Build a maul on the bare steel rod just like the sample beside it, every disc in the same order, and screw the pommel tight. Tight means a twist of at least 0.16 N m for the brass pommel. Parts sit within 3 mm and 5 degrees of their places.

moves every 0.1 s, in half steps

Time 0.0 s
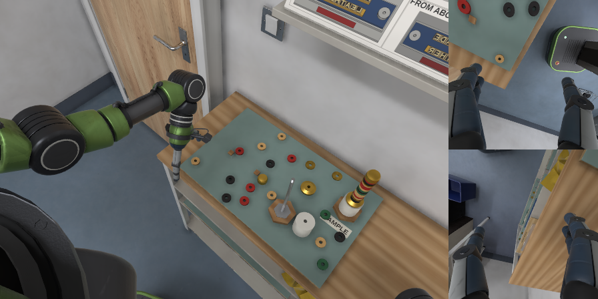C557 R577710246500600500532500595126t500425646i512574647m488574647e497646251 L468698376500600500468500405126t500575645i512426647m488426647e416618333

R497498499t500501500i500499500m500499500 L497498497
R496496501500498500500t500509500i500491500m500491500 L490498508503498497500
R496492506499494498500t500512500i500488500m500488500 L476500523506494494500
R495484515499484496500t500511500i500489500m500489500 L454502548511486490500
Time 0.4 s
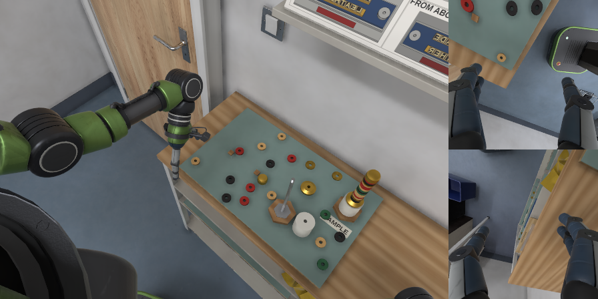C557 R577709247500600500530500595111t500435646i512563647m488563647e497646251 L467699378502600502470502405126t500575645i512426647m488426647e414619333

R492474526498474494500t500510499i500490499m500490499 L427500570517478483500
R490464538500464494500t500511500i500489500m500489500 L404494581523474481500
R490458544500458494500t500511500i500489500m500489500 L388486578527472480500
R489456546499454492500t500505500i500497500m500497500 L380476568529472479500
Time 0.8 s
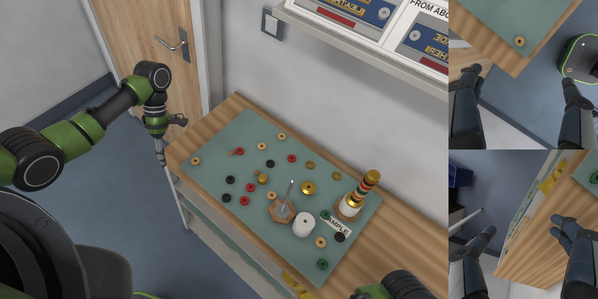C557 R576705252503600499514500599089t500446646i512552647m488552647e492648251 L454698390510599513482514403126t500575645i512426647m488426647e401629330

R490456548499452492500t500517500i500487500m500487500 L375468555529472481500
R490456548501450491500t500502500i500498500m500498500 L375460542530472483500
R490454550501450491500t500516499i500487500m500487500 L373454530531472485500
R490454550501450491500t500495500i500503500m500503500 L371448518529472486500
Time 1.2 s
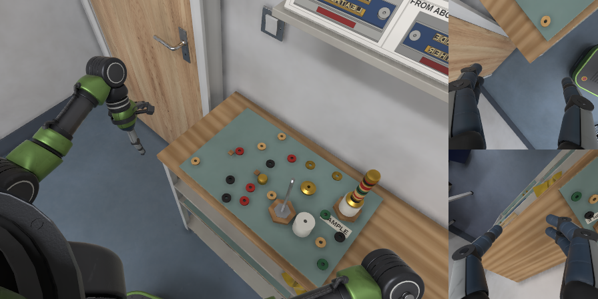C557 R574696262508600501482500598067t500459646i512543647m488543647e485649252 L431691399517593534503534406126t500575645i512426647m488426647e385640321

R490454550501452491500 L370442506529474487500
R490454548504452492500 L373436494528474490500
R490454548504452492500 L378432484529474492500
R490456548504452492500 L381428475527476493500
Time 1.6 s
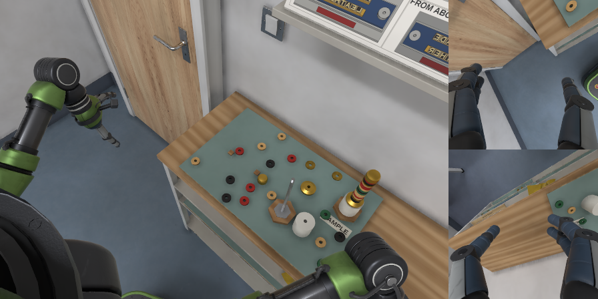C557 R573689270512599505456501590080t500451646i512548647m488548647e480649251 L411680398516585551519548414126t500575645i512426647m488426647e374646307

R491456548506452492500 L386426466527476493500
R492456549506452494500 L403432465523480494500
R491454548506450494500 L425442467520482495500
R492454549506450494500 L451460477512488498500
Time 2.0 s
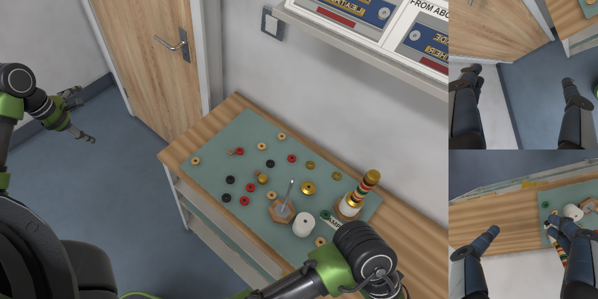C557 R572682278513598512433500574080t500451646i512548647m488548647e477650250 L395669393513577563530557424126t500575645i512426647m488426647e368649294

R492454549506450494500 L474480486
R492456549507452495500 L490492495503498501500
R491456548507452495500
R491458546507454495500
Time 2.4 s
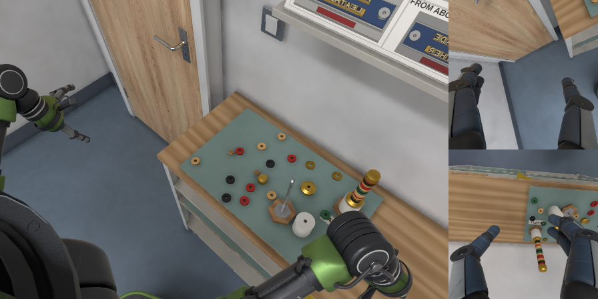C557 R570675287512598518415500553080t500451646i512548647m488548647e476650250 L393668392511576564531559425126t500575645i512426647m488426647e367650292

R492458543509456495500
R493466534508464497500
R496474525506474498500
R496484514504484499500
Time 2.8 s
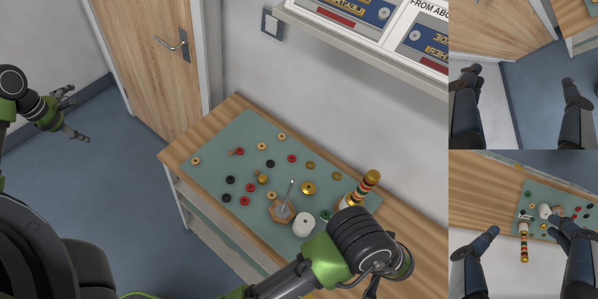C557 R569669293509597524406500535080t500451646i512548647m488548647e477650250 L393668392511576564531559425126t500575645i512426647m488426647e367650292

hold
hold
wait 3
L497498497
R499498496
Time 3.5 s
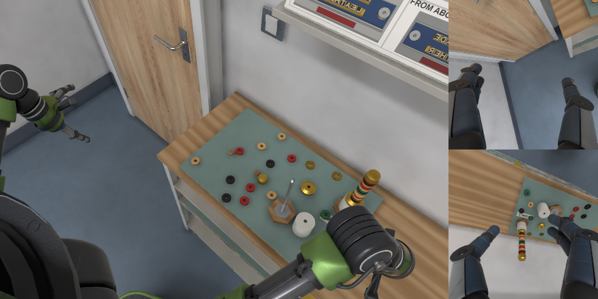C557 R569669293509597525406500533080t500451646i512548647m488548647e477650250 L393668392511576564531559425126t500575645i512426647m488426647e367650292

R496498495 L496498495
hold
R497498497
hold
hold
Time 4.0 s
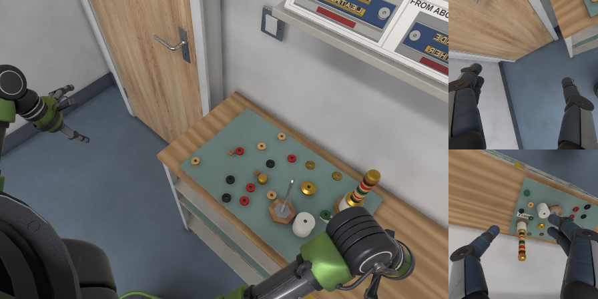C557 R569669293509597525406500533080t500451646i512548647m488548647e477650250 L393668392511576564531559425126t500575645i512426647m488426647e367650291

B501501499
B504505496
B511512489
B519520481
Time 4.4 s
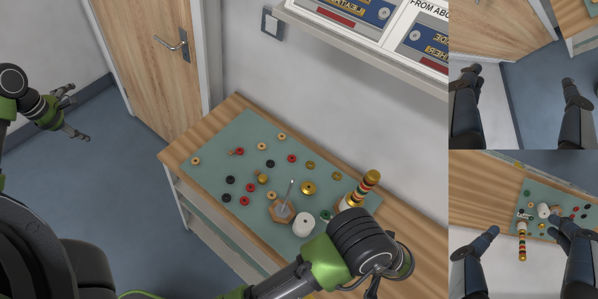C557 R569669293509596525406500534080t500451646i512548647m488548647e476650252 L394667393512576564530559425126t500575645i512426647m488426647e367650294

B527528473
B533535467
B539540461
B544545457
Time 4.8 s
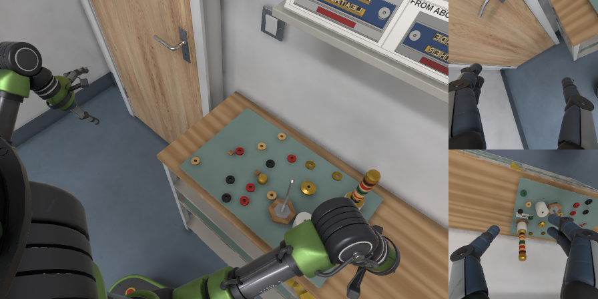C557 R563669296511596524410500543080t500451646i512548647m488548647e467650262 L398667412518576563523559422126t500575645i512426647m488426647e363650315

B547548453
B549550451
B550550450
B550550451
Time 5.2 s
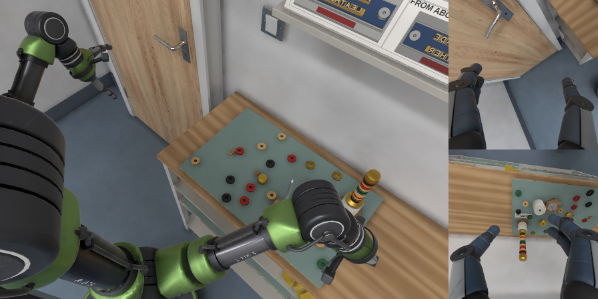C557 R557669300515597522416500555080t500451646i512548647m488548647e457650280 L410668438526576560512559420126t500575645i512426647m488426647e361650347

B547548453
B544545457
B539540461
B534534467
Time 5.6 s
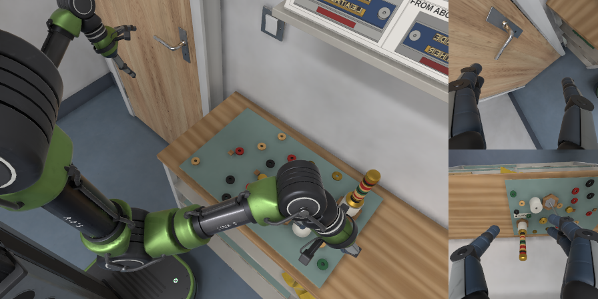C557 R551668306517597520424500565080t500451646i512548647m488548647e450650298 L422668461534576556502559419126t500575645i512426647m488426647e363650376

B527528473
B519521480
B511513488
hold
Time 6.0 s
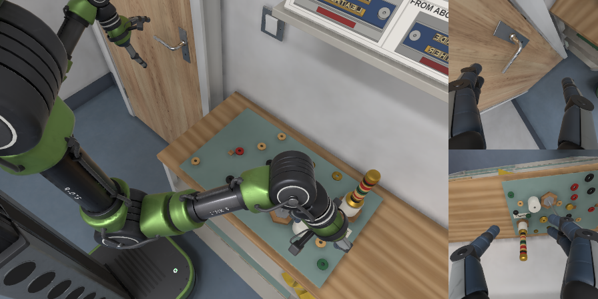C557 R549669308518597518428500569080t500451646i512548647m488548647e447650307 L430668471537576554497559419126t500575645i512426647m488426647e365650389

hold
hold
hold
hold
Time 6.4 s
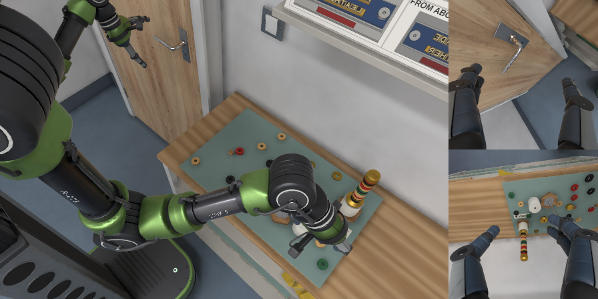C557 R549669307518596519428500569080t500451646i512548647m488548647e447650307 L430667470537576554497559419126t500575645i512426647m488426647e365650390

hold
hold
hold
L497498497
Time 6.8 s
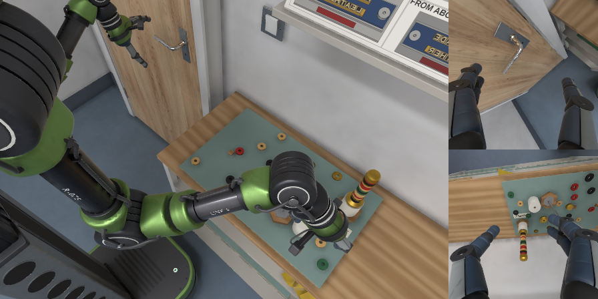C557 R549669308518597519428500569080t500451646i512548647m488548647e447650307 L430668471537576554497559419126t500575645i512426647m488426647e365650390

hold
hold
hold
hold
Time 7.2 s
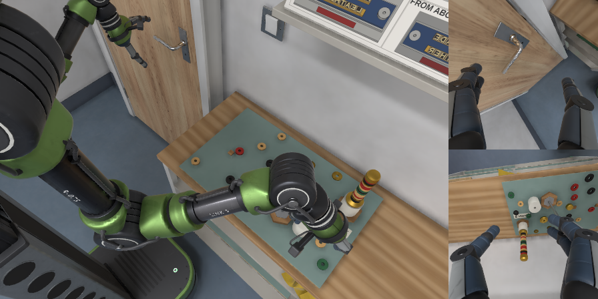C557 R549669307518597519428500569080t500451646i512548647m488548647e447650307 L430668470537576554497559419126t500575645i512426647m488426647e365650390

R498500501 L498502501
R497508499e500510500 L497510499e500510500
R497524497e500526500 L497524497e500526500
R497542497e500542500 L497542497e500542500
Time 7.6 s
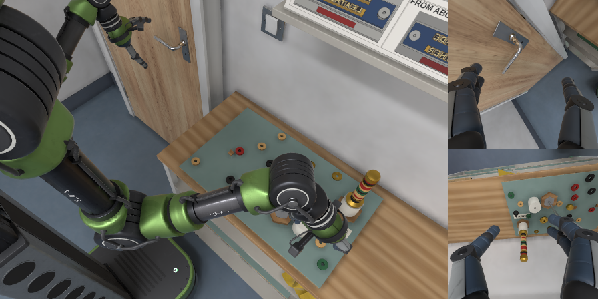C557 R549670308518597519428500569080t500451646i512548647m488548647e447651307 L430669471537576554497559419126t500575645i512426647m488426647e365651390

R497558499e498552501 L497556499e499552498
R498564501e496554499 L498564501e499554498
R498560501e498554501 L498560501e499554498
R497554499e500554500 L497556499e500554500
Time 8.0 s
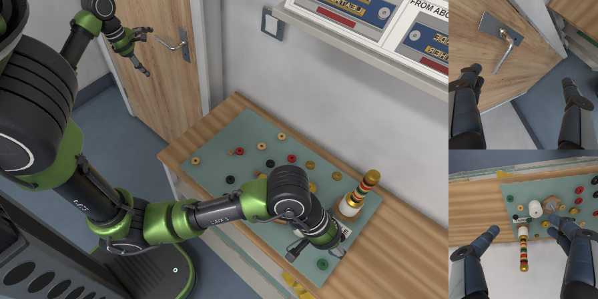C557 R549680308518597519428500569080t500451646i512548647m488548647e446660307 L430679471537576554497559419126t500575645i512426647m488426647e364660389

R497552499e500554500 L497552499e500554500
R497552499e500554500 L497552499e501554502
R497554499e500554500 L497552499e501554502
R497552499e502554499 L497552499e501554502
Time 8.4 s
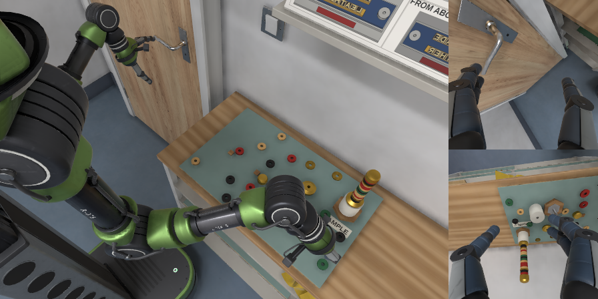C557 R549688307518597519428500569080t500451646i512548647m488548647e446669307 L430687471537576554497559419126t500575645i512426647m488426647e364668389

R497550499e502554499 L497550499e501554502
R497542499e506554500 L497542499e504554505
R499528498e506542500 L500528500e504542505
R500512500
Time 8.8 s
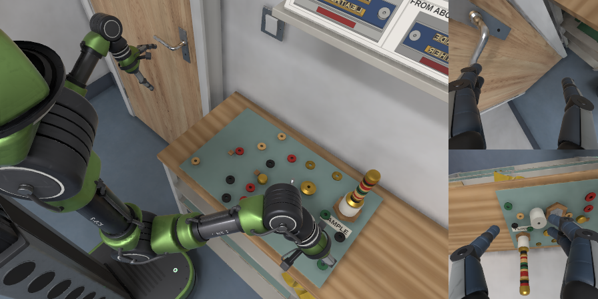C557 R549697307518597519428500569080t500451646i512548647m488548647e447677307 L430696470537576554497559419126t500575645i512426647m488426647e365677390

hold
L497500499
R497500499
hold
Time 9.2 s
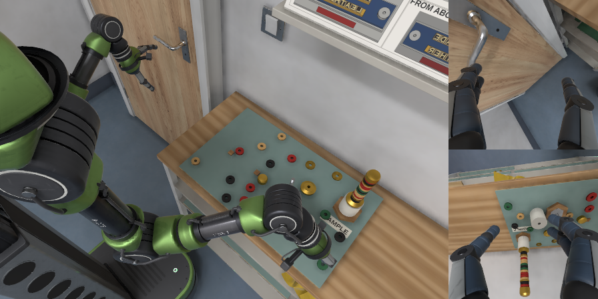C557 R549697308518597519428500569080t500451646i512548647m488548647e447678307 L430696471537576554497559419126t500575645i512426647m488426647e365678390

hold
R498502501502498499500
R499504504503494497500
R500512511508488493500 L497500499
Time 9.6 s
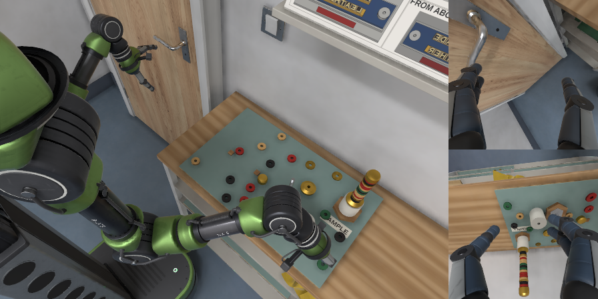C557 R549698308519596520427500568080t500451646i512548647m488548647e447678307 L430696471537576554497559419126t500575645i512426647m488426647e365678390

R502518516511480490500
R504524522516474486500
R505528526520468484500
R506530528522466484500
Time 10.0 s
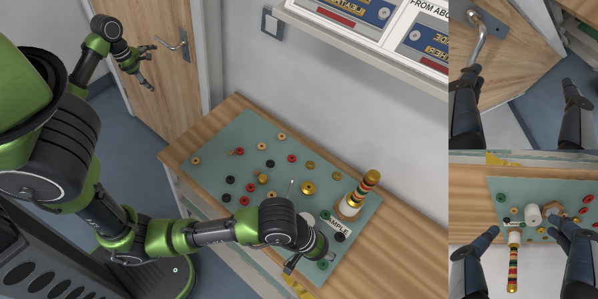C557 R550702312521592532417500556080t500451646i512548647m488548647e443679307 L430696471537576554497559419126t500575645i512426647m488426647e365678390

R506532530524466485500
R509534531525466487500
R509536531523468488500
R509538531519474489500
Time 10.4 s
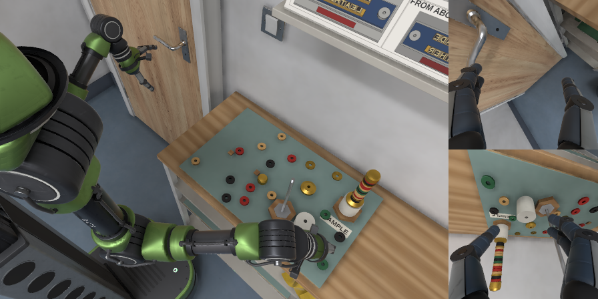C557 R551707317520587546409499541080t500451646i512548647m488548647e441679307 L430696471537576554497559419126t500575645i512426647m488426647e365678390

R508538529516480492500
R507538527511488496500
R507536525508492497500
R505530521
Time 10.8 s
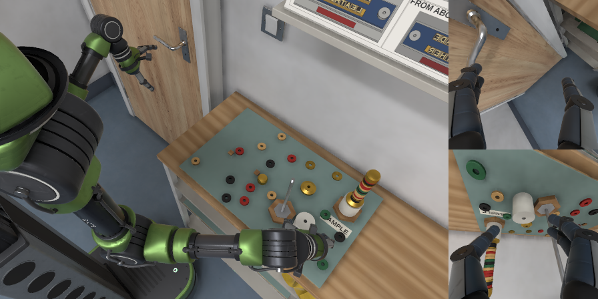C557 R553714323518582554405500532080t500451646i512548647m488548647e441679307 L430696471537576554497559419126t500575645i512426647m488426647e365678390

R503522516
R501512508
R499506504
hold
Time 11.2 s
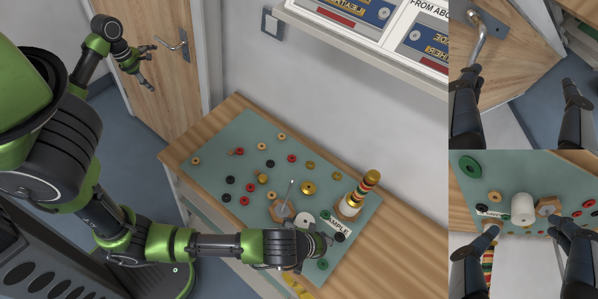C557 R554716324518582555405500532080t500451646i512548647m488548647e441679307 L430696471537576554497559419126t500575645i512426647m488426647e365678390

R498500501
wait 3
R500510506
R505524515
R510542528
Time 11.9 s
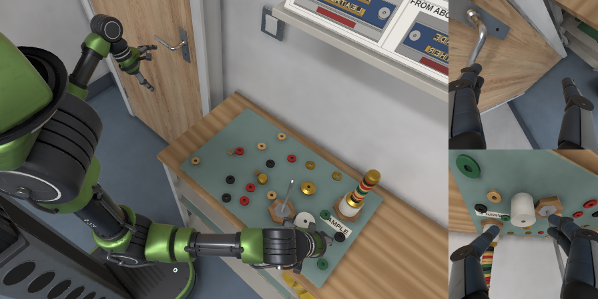C557 R554718325518582555405500532080t500451646i512548647m488548647e441679307 L430696471537576554497559419126t500575645i512426647m488426647e365678390

R513554536
R512558540
R511556536
R509544531
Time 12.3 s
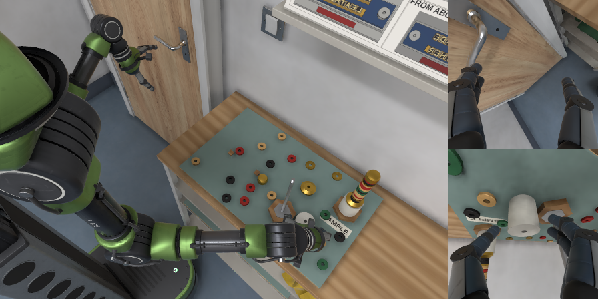C557 R556727332518582555405500532080t500451646i512548647m488548647e443679307 L430696471537576554497559419126t500575645i512426647m488426647e365678390

R505532521
R502518512
hold
hold
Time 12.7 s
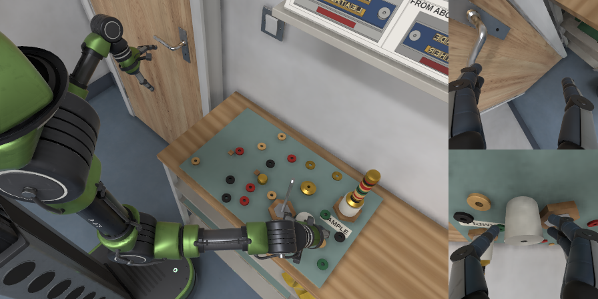C557 R557731334518582555405500532080t500451646i512548647m488548647e444678307 L430696471537576554497559419126t500575645i512426647m488426647e365678390

Rt500503500i500497500m500497500
Ri500496500m500496500
Rt500504500
Rt500504500i500496500m500496500
Rt500504500i500495500m500495500
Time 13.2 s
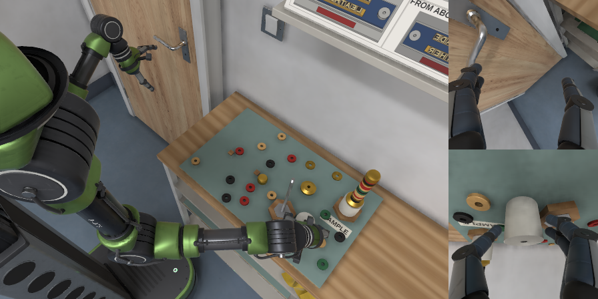C557 R557732335518582555405500532071t500456646i512544647m488544647e444678307 L430696471537576554497559419126t500575645i512426647m488426647e365678390

Rt500504500
Rt500504500i500495500m500495500
Rt500504500i500495500m500495500
Rt500505500i500495500m500495500
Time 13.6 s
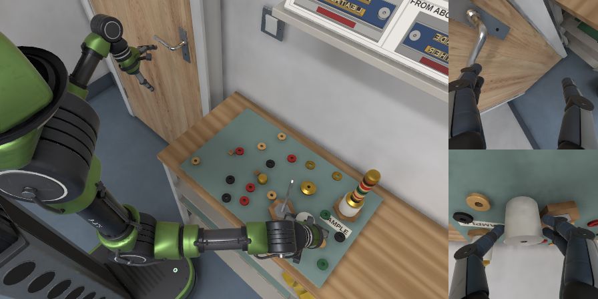C557 R557731335518582555405500532061t500460646i512538647m488538647e444678307 L430696471537576554497559419126t500575645i512426647m488426647e365678390

Rt500505500i500495500m500495500
Rt500505500i500495500m500495500
Rt500506500i500495500m500495500
Rt500501500i500499500m500495500
Rt500500499m500498499
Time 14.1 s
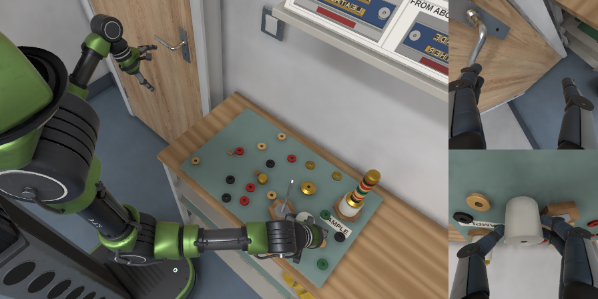C557 R557731335518582555405500532053t500464646i512535647m488533647e444678307 L430696471537576554497559419126t500575645i512426647m488426647e365678390

Rt500509498i500493499m500494499
Rt500519495i500486497m500488497
Rt500525493i500481496m500483496
Rm500483496
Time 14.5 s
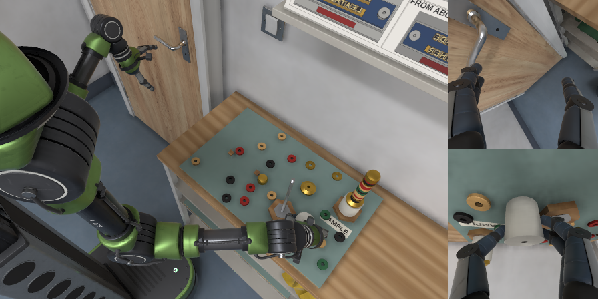C557 R557732335518582555405500532050t500466645i512534647m488532647e444678307 L430696471537576554497559419126t500575645i512426647m488426647e365678390

Ri500481496m500482496
Rt500522494i500481495
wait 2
R497490499
R497482499
R497466499
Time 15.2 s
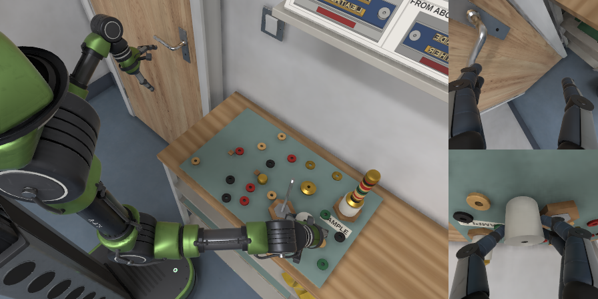C557 R557731335518582555405500532049t500466645i512534647m488532647e444678307 L430696471537576554497559419126t500575645i512426647m488426647e365678390

R499452498
R500434500
R503418503498496501500
R510398511496490501500
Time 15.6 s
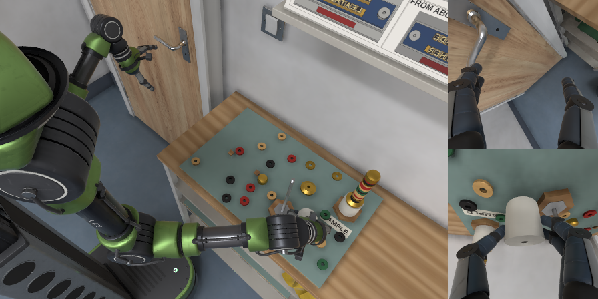C557 R557722335518582554405500532049t500466645i512534647m488532647e444678307 L430696471537576554497559419126t500575645i512426647m488426647e365678390

R519382519495484504500
R526372525493478505500
R527370529494476506500
R521370535495476504500
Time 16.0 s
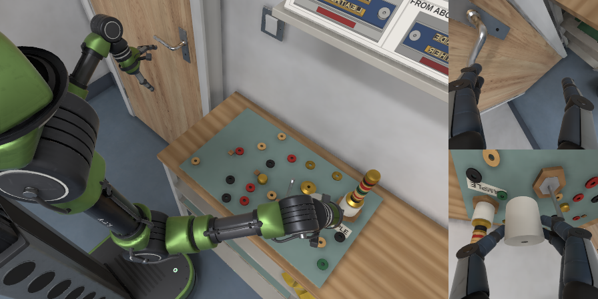C557 R561702338511584553402499522049t500466645i512534647m488532647e454677307 L430696471537576554497559419126t500575645i512426647m488426647e365678390

R512370538497480503500
R493374541498484501500
R474376541500490500500
R448386540504496499500
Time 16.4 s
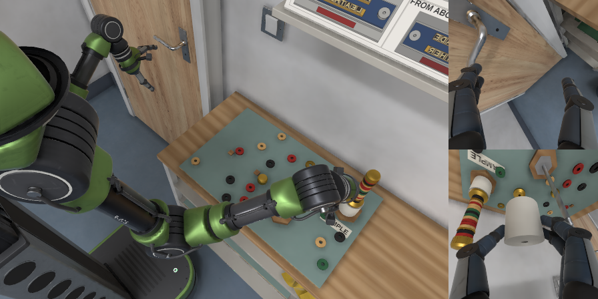C557 R561682345505585552401498512049t500466645i512534647m488532647e465675309 L430696470537576554497559419126t500575645i512426647m488426647e365678390

R431394537506502498500
R418414531508504497500
R417434523507506495500
R431460516508504497500
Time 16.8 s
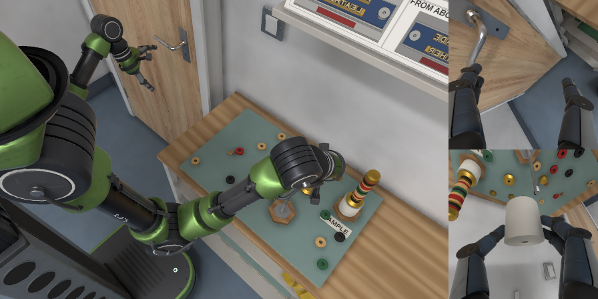C557 R550667350507583555401500514049t500466645i512534647m488532647e463676311 L430696471537576554497559419126t500575645i512426647m488426647e365678390

R450482509506504498500
R472498504
R485508501
R496510499
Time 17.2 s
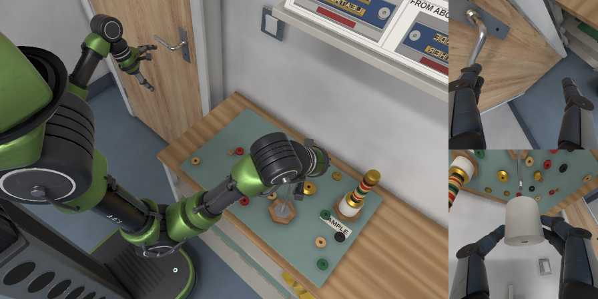C557 R543665352509582557401500516049t500466645i512534647m488532647e458677310 L430696471537576554497559419126t500575645i512426647m488426647e365678390

R497508499
R497504499
hold
hold
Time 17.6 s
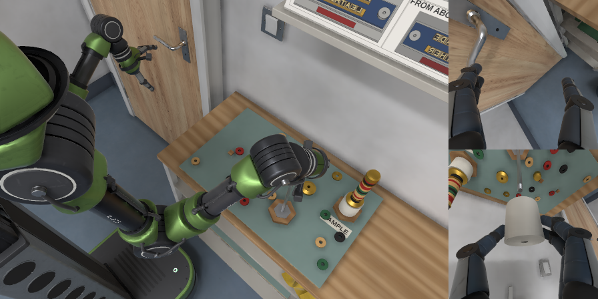C557 R543666352509582557401500515049t500466645i512534647m488532647e457677310 L430696471537576554497559419126t500575645i512426647m488426647e365678390

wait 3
R497498499
hold
hold
R497514484499500503500
R497528473497500503500
R497536473
